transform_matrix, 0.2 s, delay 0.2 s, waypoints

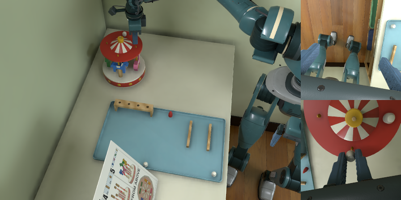R 58 -711 1000, 1 -2 -100, -88 -48 0, 17. L 349 -47 1060, 0 0 -100, 0 -100 0, 110. Base. Camera 877 -272 1870, -53 -24 -82, -40 91 -1
right matrix: 0.480 -0.877 0.014 0.058 -0.877 -0.480 -0.018 -0.711 0.023 -0.004 -1.000 1.000; gripper: 0.017
left matrix: 1.000 0.000 0.000 0.349 0.000 -1.000 0.000 -0.047 0.000 0.000 -1.000 1.060; gripper: 0.110
base: 0.000 0.000 0.000

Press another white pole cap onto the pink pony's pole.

right matrix: 0.479 -0.877 0.014 0.058 -0.877 -0.480 -0.018 -0.711 0.023 -0.004 -1.000 0.999; gripper: 0.000
base: 0.000 0.000 0.001
